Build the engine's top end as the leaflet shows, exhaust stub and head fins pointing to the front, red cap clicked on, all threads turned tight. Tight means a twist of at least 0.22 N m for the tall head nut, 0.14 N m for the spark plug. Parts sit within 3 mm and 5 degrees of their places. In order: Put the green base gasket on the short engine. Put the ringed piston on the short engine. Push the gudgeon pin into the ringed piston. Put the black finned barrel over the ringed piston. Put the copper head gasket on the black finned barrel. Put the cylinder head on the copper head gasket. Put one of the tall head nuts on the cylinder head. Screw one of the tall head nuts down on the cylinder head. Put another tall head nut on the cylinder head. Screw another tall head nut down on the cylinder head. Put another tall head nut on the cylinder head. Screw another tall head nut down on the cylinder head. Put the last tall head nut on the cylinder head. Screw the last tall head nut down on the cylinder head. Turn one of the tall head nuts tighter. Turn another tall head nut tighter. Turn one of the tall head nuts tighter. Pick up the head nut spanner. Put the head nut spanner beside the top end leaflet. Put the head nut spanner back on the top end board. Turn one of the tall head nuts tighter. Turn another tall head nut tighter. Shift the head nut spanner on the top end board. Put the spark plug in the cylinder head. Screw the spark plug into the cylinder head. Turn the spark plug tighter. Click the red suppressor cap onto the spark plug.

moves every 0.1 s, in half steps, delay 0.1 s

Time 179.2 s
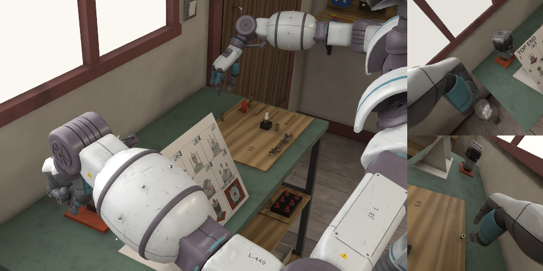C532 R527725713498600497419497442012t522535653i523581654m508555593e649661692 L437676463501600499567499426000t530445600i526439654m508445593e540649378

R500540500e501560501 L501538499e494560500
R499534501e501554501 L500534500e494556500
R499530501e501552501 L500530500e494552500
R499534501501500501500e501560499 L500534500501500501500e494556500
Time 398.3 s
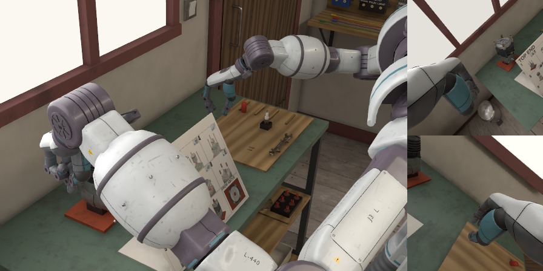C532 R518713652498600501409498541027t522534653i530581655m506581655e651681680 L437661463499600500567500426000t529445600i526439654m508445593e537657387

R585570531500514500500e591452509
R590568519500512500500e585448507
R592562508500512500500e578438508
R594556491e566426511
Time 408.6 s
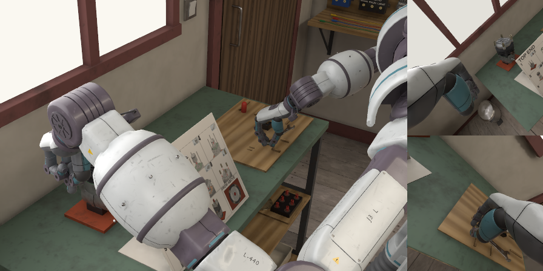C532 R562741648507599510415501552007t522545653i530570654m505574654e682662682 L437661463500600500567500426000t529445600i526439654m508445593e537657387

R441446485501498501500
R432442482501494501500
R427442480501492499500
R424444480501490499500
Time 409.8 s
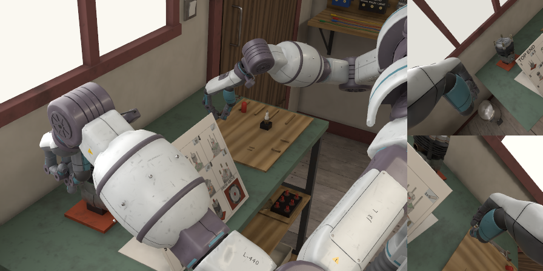C532 R519710636505599512405501531007t522544653i530570654m506574654e638689674 L437661463500600500567500426000t529445600i526439654m508445593e537657387

R421452480501482501500
R420452479499482501500
R420450479499482501500
R420452479500482500500
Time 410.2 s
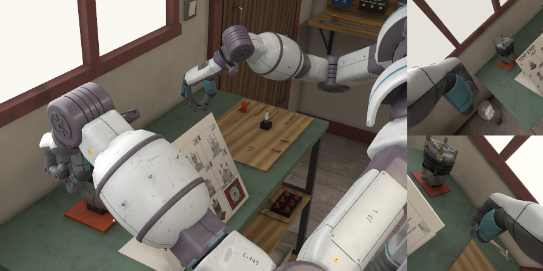C532 R500698631503599512401501516007t522544653i530570654m506574654e619689671 L437661463500600500567500426000t529445600i526439654m508445593e537657387

R421454477501482501500
R421454477500480503500
R421458472500480503500
R420462469499480501500
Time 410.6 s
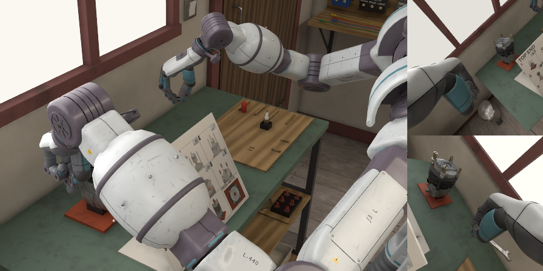C532 R483689626502599512400501502007t522544653i530570654m506574654e601686667 L437661463500600500567500426000t529445600i526439654m508445593e537657387

R421472459500480500500
R421480453501478501500
R422488446500478503500
R426494442500478503500
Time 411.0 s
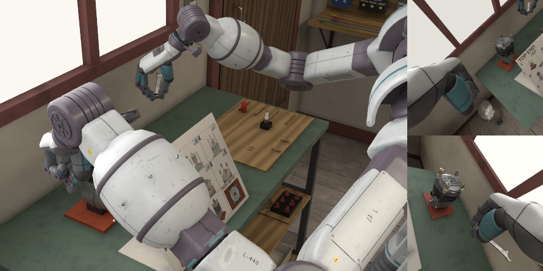C532 R469683619501599513401502489007t522544653i530570654m506574654e585682659 L437661463500600500567500426000t529445600i526439654m508445593e537657387

R427498440500478503500
R429502439500476503500
R429502439499476501500
R429502439500478500500
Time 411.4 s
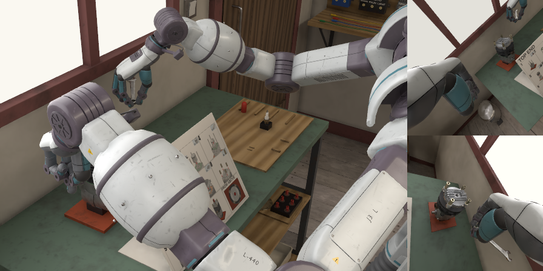C532 R451683605498599512404502471007t522544653i530570654m506574654e571679650 L437661463500600500567500426000t529445600i526439654m508445593e537657387

R429502436501478501500
R430504437500478503500
R436504445500480503500
R447506455500482503500
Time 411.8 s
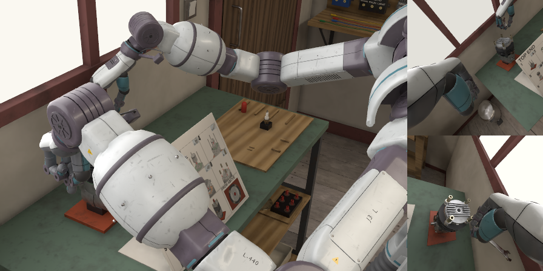C532 R436683592496599512410502456007t522544653i530570654m506574654e558674638 L437661463500600500567500426000t529445600i526439654m508445593e537657387

R464510468500488503500
R481518483
R490518493499498501500
R496512496
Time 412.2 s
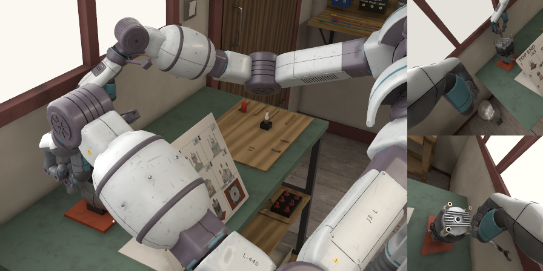C532 R429686586495599512414502449007t522544653i530570654m506574654e552672631 L437661463500600500567500426000t529445600i526439654m508445593e537657387

hold
hold
R500500500
hold
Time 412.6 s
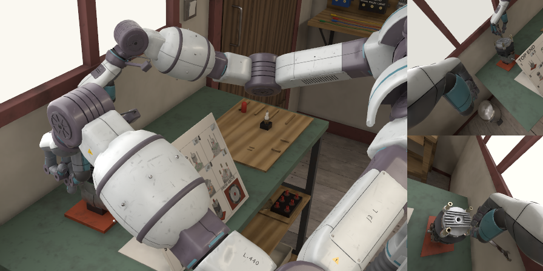C532 R429687585495599511414501449007t522544653i530570654m506574654e552672630 L437661463500600500567500426000t529445600i526439654m508445593e537657387

Rt503528489i499485494m501484492
hold
R500500500
hold
hold
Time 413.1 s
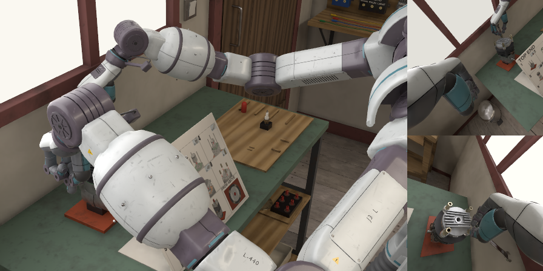C532 R429687585495599511414501449007t522544653i530570654m506574654e552672630 L437661463500600500567500426000t529445600i526439654m508445593e537657387

R499504501
R499508501500498500500
R499512504499498499500
R500510503
R499510501
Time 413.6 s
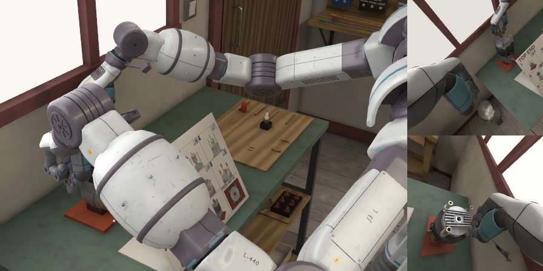C532 R428689586495599510415501448007t522544653i530570654m506574654e552673630 L437661463500600500567500426000t529445600i526439654m508445593e537657387

R500508500
R500508500
R500500500
hold
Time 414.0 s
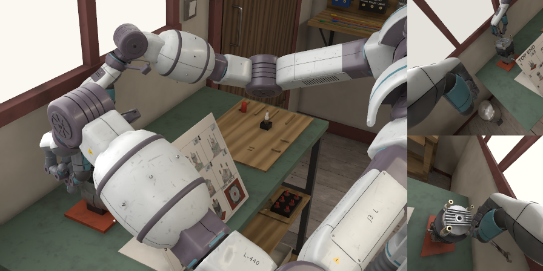C532 R428690586495599510415501448007t522544653i530570654m506573654e552673630 L437660463499600500567500426000t529445600i526439654m508445593e537657387

hold
hold
hold
hold
R499502501499504499500
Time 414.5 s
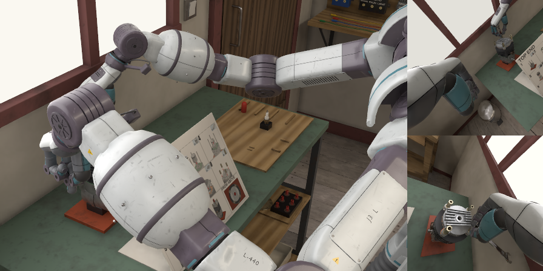C532 R428690586495599510415501448007t522544653i530570654m506573654e552673630 L437661463500600500567500426000t529445600i526439654m508445593e537657387

R497504503499506499500
R496504502499506499500
R497504500500506500500
R500504500500506500500
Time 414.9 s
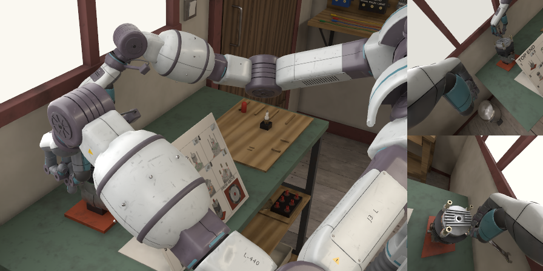C532 R428690586496600509413501451007t522544653i530570654m506573654e552673629 L437660463499600500567500426000t529445600i526439654m508445593e537657387

R500502500500506500500
R501502501501506499500
R503502500501506499500
R501502501500506500500
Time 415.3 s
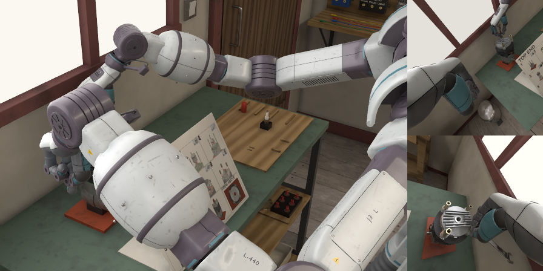C532 R428690586497600509411501455007t522544653i530570654m506573654e552674629 L437661463500600500567500426000t529445600i526439654m508445593e537657387

R502504504500506500500
R502502504500506500500
R500504503500506500500
R499504501501506499500
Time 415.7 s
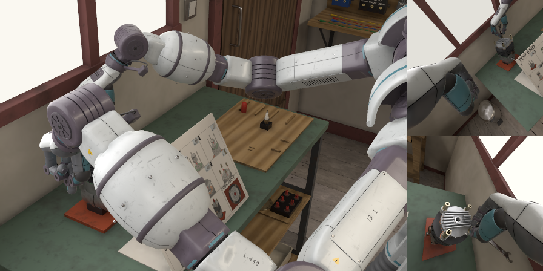C532 R428690586497600509409501458007t522544653i530570654m506573654e552674629 L437661462500600500567500426000t529445600i526439654m508445593e537657387

R499502501501506499500
R499504501500506500500
R500504500500506500500
R500502500500508500500
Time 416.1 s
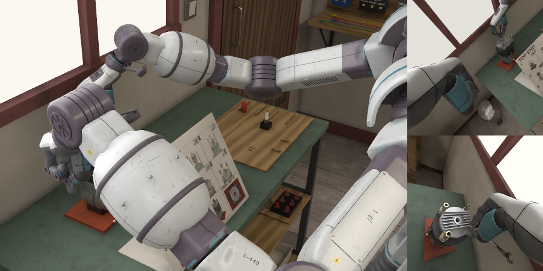C532 R428690586497600509407501462007t522544653i530570654m506573654e552674629 L437661463500600500567500426000t529445600i526439654m508445593e537657387

hold
R503504500500506500500
R503502500501506499500
R503502503501506499500
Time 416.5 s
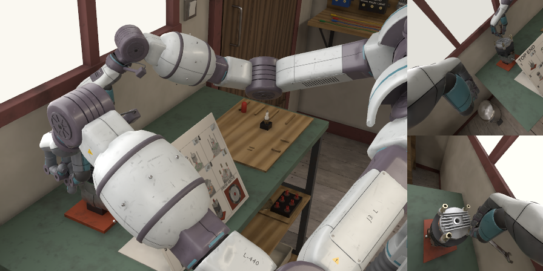C532 R428690586498600509406501466007t522544653i530570654m506573654e552675629 L437661463500600500567500426000t529445600i526439654m508445593e537657387

R503504503500506500500
R501504501500506500500
R501502501500506500500
hold
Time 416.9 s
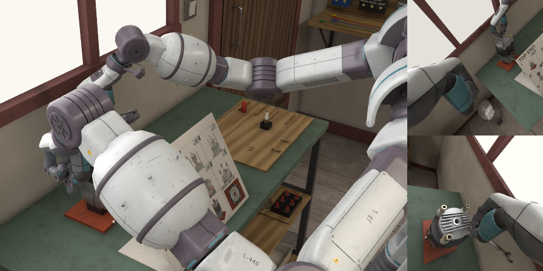C532 R428690586498600509405501470007t522544653i530570654m506573654e552675628 L437661462500600500567500426000t529445600i526439654m508445593e537657387

R501504501501502499500t501528489m501484492
hold
hold
R500506500500502500500
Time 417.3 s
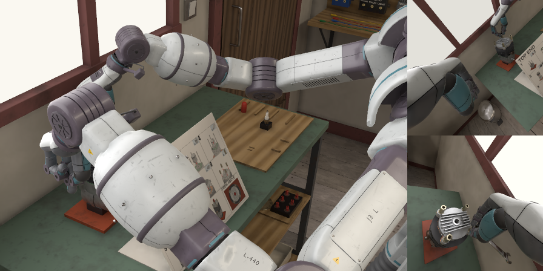C532 R428690586499600509404501472007t522544653i530570654m506573654e552675628 L437660463499600500567500426000t529445600i526439654m508445593e537657387

R500508500
R500508503500504500500i500486495
hold
R500508503500504500500
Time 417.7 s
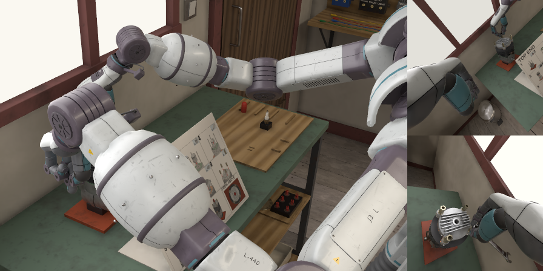C532 R428690586498600509403501474007t522544653i531569654m507573654e552675628 L437660463499600500567500426000t529445600i526439654m508445593e537657387

R499508501501504499500
R497508500501504499500
R497508500500504497500
R497508500499504499500
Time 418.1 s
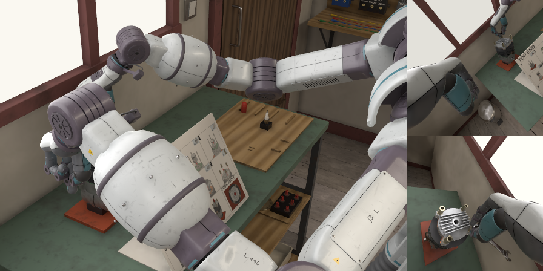C532 R428690586499600509403501477007t522543653i531569654m507573654e552675628 L437661463499600500567500426000t529445600i526439654m508445593e537657387

R497508500500504500500
R499508499
R500508497501504499500
R501508499
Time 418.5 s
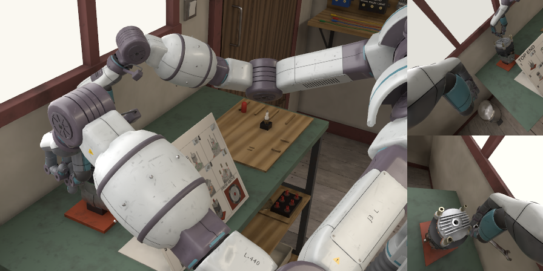C532 R428690586499600509402501479007t522543653i531569654m507573654e552676627 L437661463499600500567500426000t529445600i526439654m508445593e537657387

R500508500500504500500
R501508501500504500500
R500508503
R499508501501504499500
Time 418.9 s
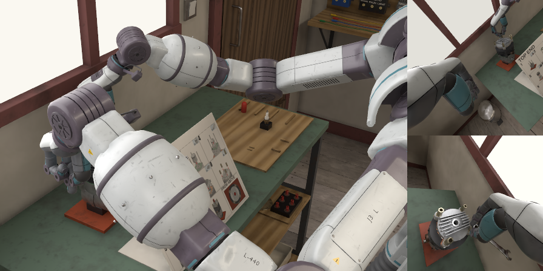C532 R428690586499600509402501482007t522544653i531569654m507573654e552676627 L437661462500600500567500426000t529445600i526439654m508445593e537657387

hold
R496508502500504500500
R496508502500504500500
R497508500
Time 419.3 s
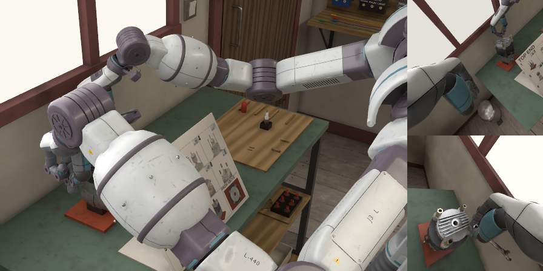C532 R428690586499600509401500484007t522543653i531568654m507573654e552676627 L437660462499600500567500426000t529445600i526439654m508445593e537657387

R499508499501504499500
hold
R500508500500504500500
hold
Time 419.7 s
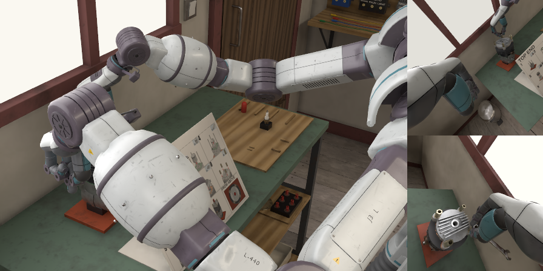C532 R428690586499600509401501487007t522543653i531568654m507573654e552676627 L437660463499600500567500426000t529445600i526439654m508445593e537657387

hold
R499500499t502529489i498488495
R498494496501498499500
R500494497501486499500
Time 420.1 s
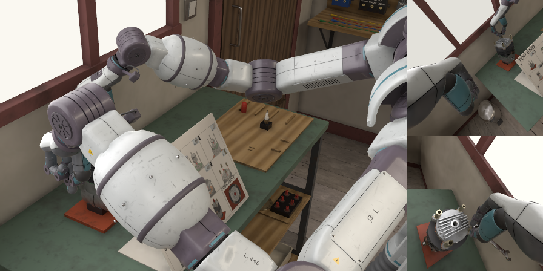C532 R428690586499600509401501487007t522543653i531569654m507573654e552676627 L437661463500600500567500426000t529445600i526439654m508445593e537657387

R501494499500474500500
R503498503500466500500
R501500501500464500500
R501500501500466500500
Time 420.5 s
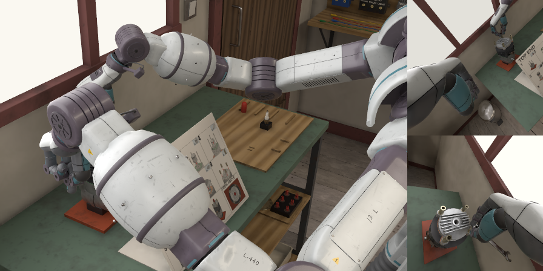C532 R428689586498599510405501469007t522543653i531569654m507573654e552675628 L437660463499600500567500426000t529445600i526439654m508445593e537657387

R501500501499466499500
R500500503497466500500
R500500503499468501500
R501502501500480500500
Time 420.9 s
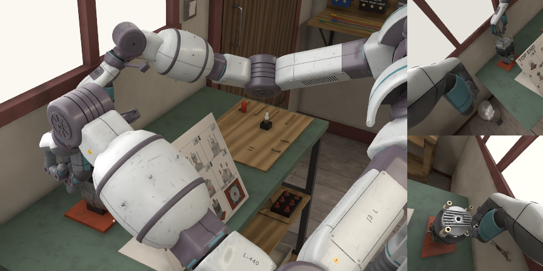C532 R428689586495600508416500446007t522543653i531569654m507573654e552673629 L437660463499600500567500426000t529445600i526439654m508445593e537657387

hold
hold
hold
hold
hold
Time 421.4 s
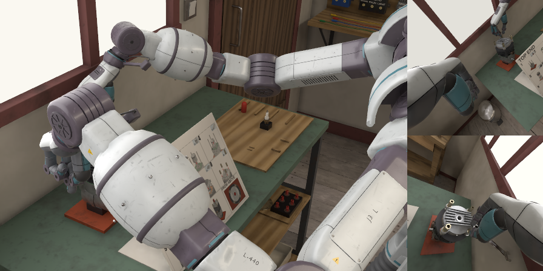C532 R428689586495600508419501441007t522543653i531569654m507573654e551672629 L437660463499600500567500426000t529445600i526439654m508445593e537657387

hold
R500502500t503529488
hold
hold
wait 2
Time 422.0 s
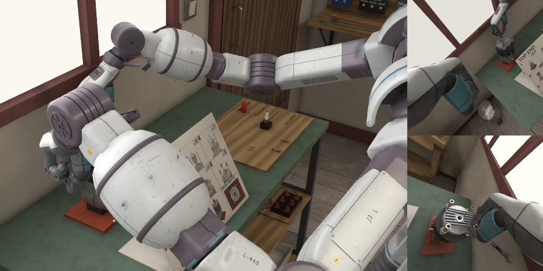C532 R428689586495600508419501441007t523544653i531569654m507573654e551673629 L437661463500600500567500426000t529445600i526439654m508445593e537657387

R501502501500498500500
R503504500501498501500
R501508501
R500508500
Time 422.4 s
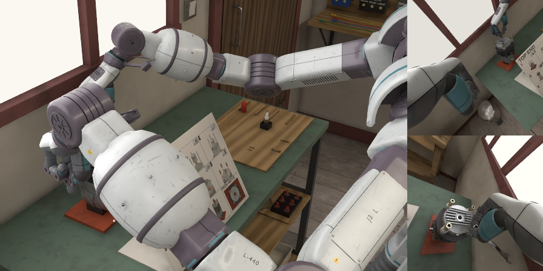C532 R428690586495600508419501441007t523544653i531569654m507573654e551673629 L437661463500600500567500426000t529445600i526439654m508445593e537657387

R500500500
hold
hold
hold
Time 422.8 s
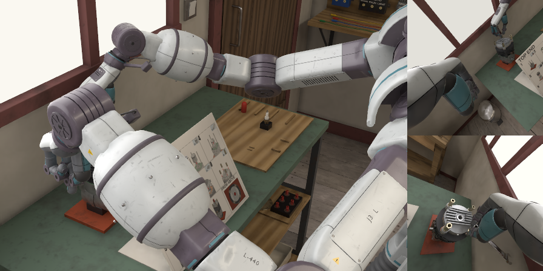C532 R428690586494599508419501441007t523544653i531570654m507573654e552673629 L437661463500600500567500426000t529445600i526439654m508445593e537657387

hold
R500500500
hold
R499502501501498499500
R497504500501496499500
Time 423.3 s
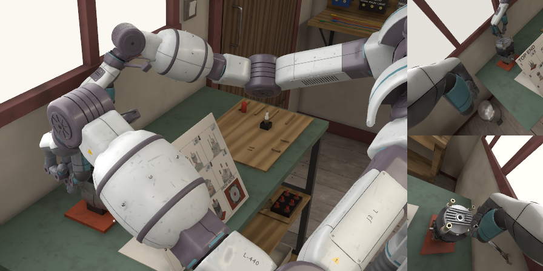C532 R428690586495599508420501441007t523544653i531570654m507573654e552673629 L437661463500600500567500426000t529445600i526439654m508445593e537657387

R497504500501494499500
R499504499500494500500
R500500497
hold
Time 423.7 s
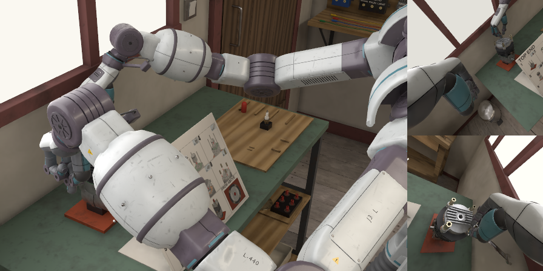C532 R428691586495599509422502438007t523544653i531570654m507573654e551672629 L437661463500600500567500426000t529445600i526439654m508445593e537657387

R503500497
R504500498
R503500500500502500500
R503500500500504500500t501528489
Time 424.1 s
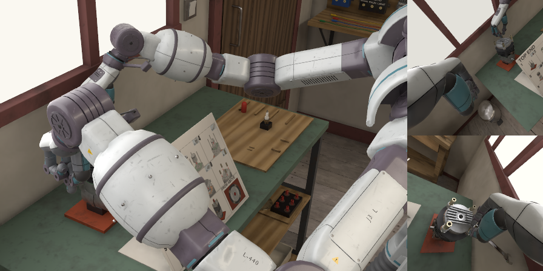C532 R428691586495599509422501438007t523544653i531570654m507573654e551673629 L437661463500600500567500426000t529445600i526439654m508445593e537657387

R501500501500504500500
R500500500500506500500
R500500500500506500500
R499500499501506499500
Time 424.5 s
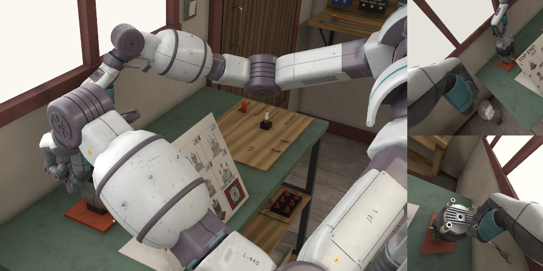C532 R428691586495600508420501441007t523544653i530570654m507573654e551673629 L437661463500600500567500426000t529445600i526439654m508445593e537657387

R499500499501506499500
R500498497500506500500
hold
hold
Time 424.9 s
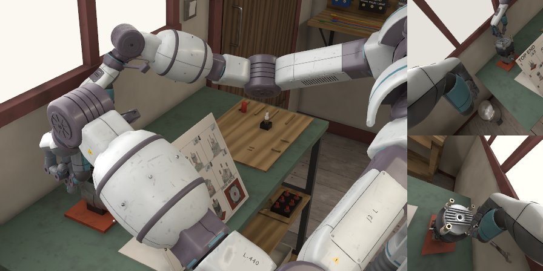C532 R428691586496600509417502444007t523544653i530569654m507573654e551673629 L437661463500600500567500426000t529445600i526439654m508445593e537657387

R503498497
hold
R503500500501498501500
R503498500500496500500
R503498500500496500500
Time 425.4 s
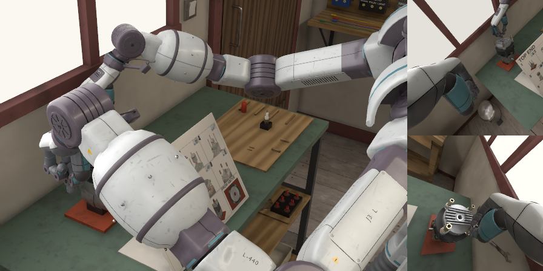C532 R428691586495599509418501443007t523544653i530569654m507573654e552673629 L437661463500600500567500426000t529445600i526439654m508445593e537657387

R500498500500494500500
hold
hold
R501500499
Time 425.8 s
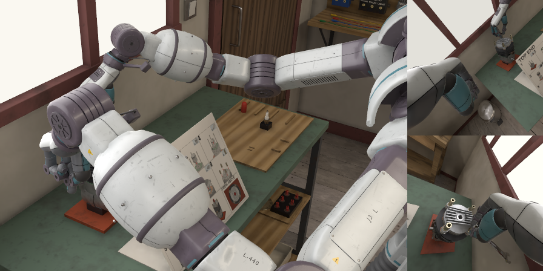C532 R428690586495600508420501441007t523544653i530569654m507573654e551673629 L437661463500600500567500426000t529445600i526439654m508445593e537657387

hold
hold
R500502500
hold
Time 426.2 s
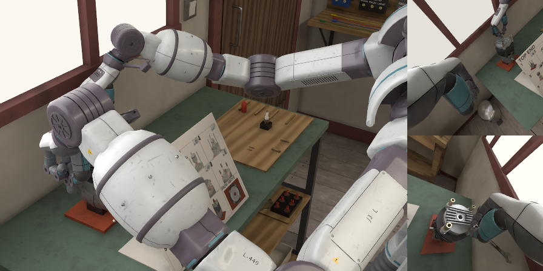C532 R428691586495600509420501441007t523544653i530569654m507573654e551673629 L437661463500600500567500426000t529445600i526439654m508445593e537657387

R500504500
hold
R500502500
hold
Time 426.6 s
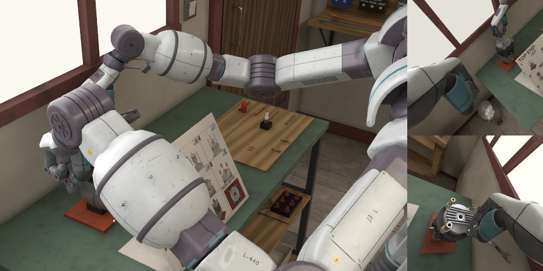C532 R428691586495600508420501441007t523544653i530569654m507573654e551673629 L437661463500600500567500426000t529445600i526439654m508445593e537657387

R500500500
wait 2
R500500500500510500500
R499500499500520500500
R499500499501524501500
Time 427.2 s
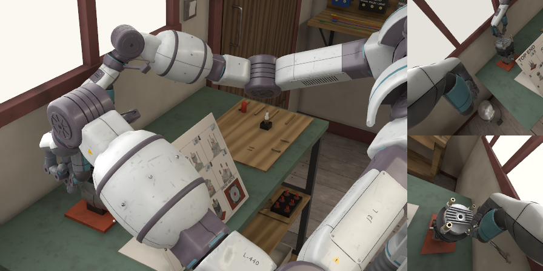C532 R428691586496600509418501443007t523544653i530569654m507573654e552674629 L437661463500600500567500426000t529445600i526439654m508445593e537657387

R499498499501526501500
R499500499500526500500
R499500499500524500500
R500498500501516501500
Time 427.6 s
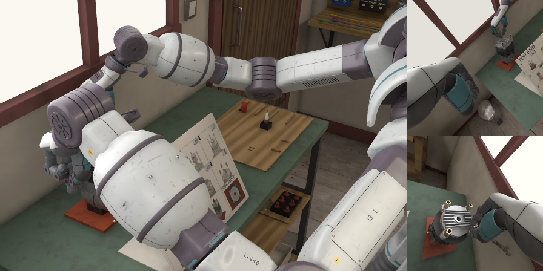C532 R428691586497600509410501456007t521543653i530569654m507574654e552675628 L437661463500600500567500426000t529445600i526439654m508445593e537657387

R499500501t504530488i499490496m500483491
hold
hold
hold
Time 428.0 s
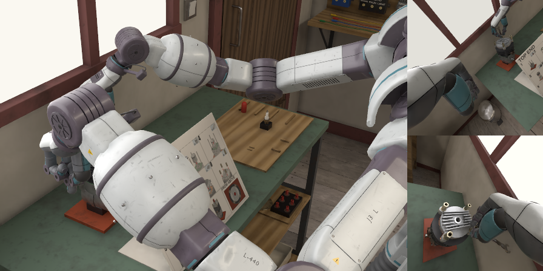C532 R428691586497599510407501465007t520543653i530568653m506574654e552676628 L437660462499600500567500426000t529445600i526439654m508445593e537657387

hold
R499498501501512499500t506530488
R499498501501520499500
R499500501500524500500
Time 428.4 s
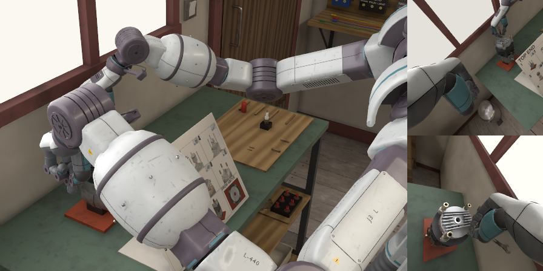C532 R428691586498599510406501467007t520543653i530568653m506574654e552676628 L437661463500600500567500426000t529445600i526439654m508445593e537657387

R500498500500524500500
R500498500500516500500
hold
hold
